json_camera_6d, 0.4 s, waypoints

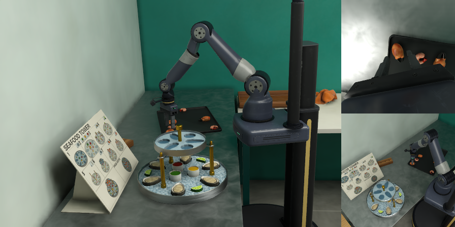R -4 61 2039, 7 95 32, -52 -24 82, 49. Base. Camera 761, -7 -95 -32
{"arm": {"position": [-0.004, 0.061, 2.039], "rotation": [-0.849, 0.221, -0.480, -0.524, -0.236, 0.819], "gripper": 0.049}, "base": [0.000, 0.000, 0.000]}

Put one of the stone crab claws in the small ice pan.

{"arm": {"position": [-0.002, 0.089, 2.047], "rotation": [-0.858, 0.211, -0.468, -0.509, -0.237, 0.828], "gripper": 0.029}, "base": [0.001, -0.001, 0.001]}
